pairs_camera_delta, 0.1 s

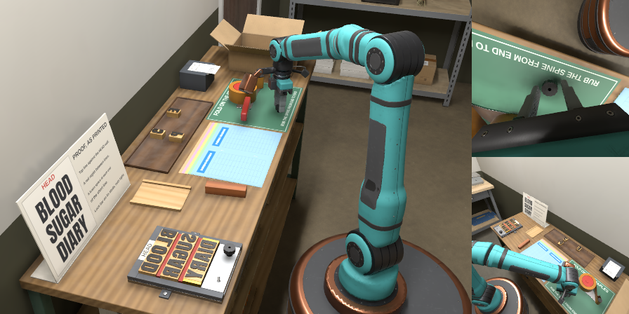R 162 -191 1892, -2 82 57, 28 55 -79, 42. Camera 942, 2 -82 -57

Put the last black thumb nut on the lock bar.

position x=+1 y=+0 z=+0 rotation rx=-0.1 ry=+0.0 rz=-0.1 grip=-24
